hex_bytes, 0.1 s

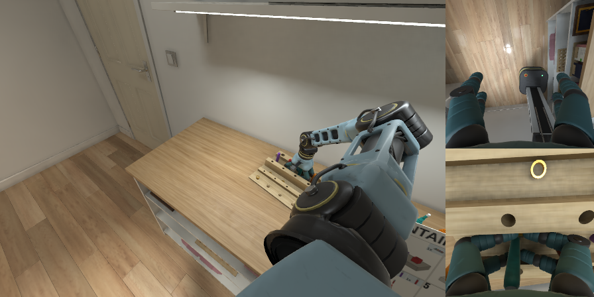R 350 630 522, 3 100 2, -65 0 76, 5, tips 19 -9 109, 19 12 109, -19 7 108, -19 -7 108. L -476 293 81, 0 100 0, 70 0 72, 112, tips 19 66 131, 19 -66 131, -19 -66 131, -19 66 131. Base. Head -46 41. Camera 634, 0 66 75, 100 0 0

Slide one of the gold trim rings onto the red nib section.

7F7802750800800800FFF800800800800800800800800800800800800803804801800800800000800800800800800800800800800800800800800800800800800
